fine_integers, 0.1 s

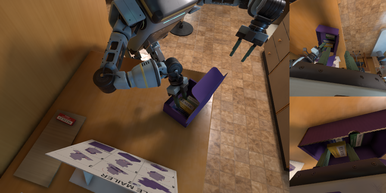R 514 -242 826, 42 6 -90, -15 99 -1, 50. L 576 11 1031, 7 -46 -88, 99 12 1, 45. Base. Camera 752 -691 1544, -44 37 -82, 64 77 1
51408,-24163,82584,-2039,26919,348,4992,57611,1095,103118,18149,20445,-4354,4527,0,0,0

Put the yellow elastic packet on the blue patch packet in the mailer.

51854,-24182,79484,-2164,26898,378,3996,57589,1095,103106,18149,20444,-4354,4527,3,13,-2
